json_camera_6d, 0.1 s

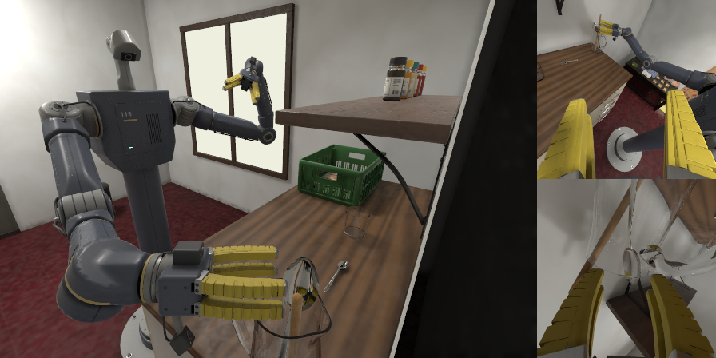R 13 143 354, 99 4 10, -9 -17 98, 71. L -118 -358 1030, -19 74 -65, -90 -39 -18, 110. Camera 502, 0 -93 -37
{"right": {"position": [0.013, 0.143, 0.354], "rotation": [-0.056, 0.985, 0.163, -0.091, -0.167, 0.982], "gripper": 0.071}, "left": {"position": [-0.118, -0.358, 1.030], "rotation": [0.390, -0.546, -0.742, -0.901, -0.393, -0.184], "gripper": 0.110}}

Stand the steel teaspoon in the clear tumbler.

{"right": {"position": [0.013, 0.143, 0.354], "rotation": [-0.058, 0.985, 0.163, -0.089, -0.168, 0.982], "gripper": 0.070}, "left": {"position": [-0.118, -0.358, 1.030], "rotation": [0.390, -0.546, -0.742, -0.901, -0.393, -0.184], "gripper": 0.110}}
